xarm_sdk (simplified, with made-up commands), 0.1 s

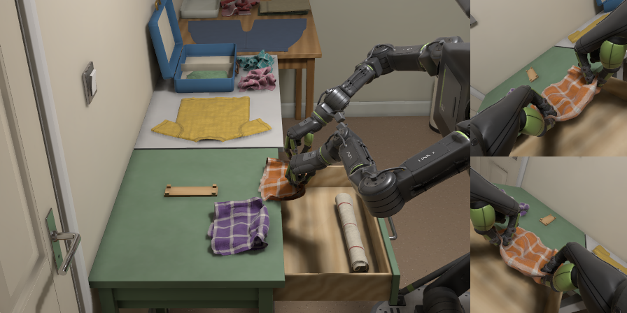R 490 -185 820, 13 17 -98, 97 18 16, 1, tips 14 36 126, 23 50 125, 6 52 126, -10 42 56, -22 42 51. L 488 -55 815, 13 -17 -98, -97 17 -16, 0, tips 13 -39 124, 24 -51 126, 6 -53 123, -10 -43 56, -22 -42 51. Base. Camera 587 1552 1828, 5 -87 -50, -100 -4 -3
right.set_servo_cartesian([489.7, -185.4, 820.3, 170.7, -8.4, 101.6])
right.set_gripper_position(5)
right.move_thumb(13.8, 35.6, 125.7)
right.move_index(22.9, 49.8, 125.4)
right.move_middle(5.5, 52.5, 126.0)
right.move_ring(-9.8, 42.4, 56.1)
right.move_little(-21.8, 41.7, 50.6)
left.set_servo_cartesian([487.8, -55.4, 814.9, -171.0, -8.4, -101.1])
left.set_gripper_position(0)
left.move_thumb(13.1, -38.8, 124.1)
left.move_index(23.8, -50.6, 125.7)
left.move_middle(6.0, -53.5, 123.4)
left.move_ring(-10.0, -43.2, 55.9)
left.move_little(-21.9, -41.9, 50.9)
base.move(0.0, 0.0, 0.0)

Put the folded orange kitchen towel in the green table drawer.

right.set_servo_cartesian([475.6, -181.4, 791.3, 169.9, -8.1, 101.8])
right.set_gripper_position(0)
right.move_thumb(18.0, 65.1, 113.9)
right.move_index(19.6, 36.3, 119.8)
right.move_middle(5.6, 41.1, 119.8)
right.move_ring(-9.9, 42.6, 56.1)
right.move_little(-21.4, 41.8, 50.5)
left.set_servo_cartesian([473.2, -52.4, 786.1, -170.4, -8.1, -101.3])
left.move_thumb(17.3, -61.1, 114.8)
left.move_index(20.4, -39.4, 120.7)
left.move_middle(5.9, -47.5, 119.7)
left.move_ring(-10.0, -42.8, 55.9)
left.move_little(-21.3, -41.2, 51.1)
